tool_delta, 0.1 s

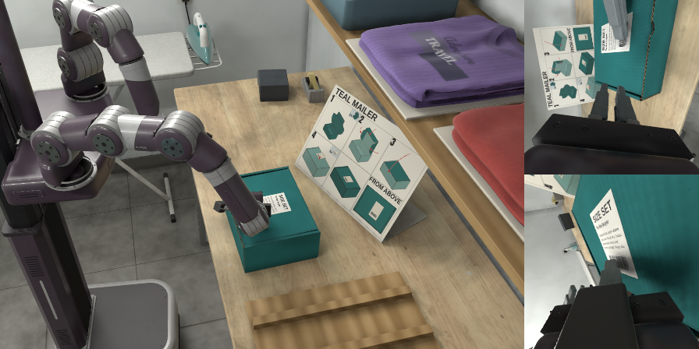R -23 1067 1094, -1 57 82, 0 82 -57, 0. L -107 1002 1191, 79 61 0, -61 79 -1, 16. Base. Camera 1186, 0 66 75, 100 0 0

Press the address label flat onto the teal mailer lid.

R500498499500500500501 L500500501 B500500500
